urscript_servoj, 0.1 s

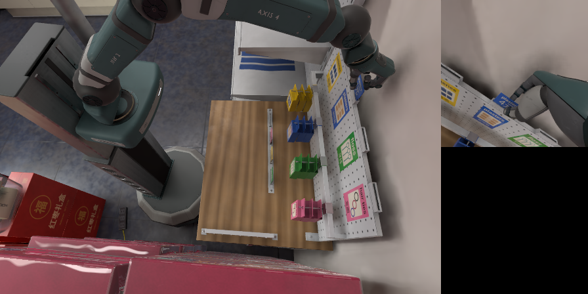R joints -11 40 70 31 8, 759 156 455, 2 9 -100, 100 9 3, 8, tips 15 30 125, 16 64 125, 7 42 71. Torso joints 766. Base. Camera 512 -317 981, -16 38 -91, 97 22 -7
servoj([-0.1922, 0.7008, 1.2217, 0.5374, 0.1318])
rq_move(234)
set_thumb([0.015, 0.030, 0.125])
set_index([0.016, 0.064, 0.125])
set_middle([0.007, 0.042, 0.071])
set_torso([0.766])
set_base([0.000, 0.000, 0.0000])

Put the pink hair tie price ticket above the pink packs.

rq_move(235)
set_middle([0.007, 0.042, 0.073])
set_base([0.000, 0.000, 0.0003])
